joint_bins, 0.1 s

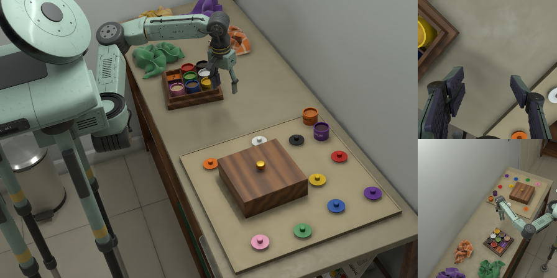R joints -79 109 81 105 -111 -94 -65, 654 183 128, -1 0 -100, 59 -81 -1, 68. Torso joints 619. Base. Camera 214 -1371 1290, 17 74 -65, 94 -32 -12

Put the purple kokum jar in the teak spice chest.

141 129 132 121 128 129 123 144 128 128 128 128
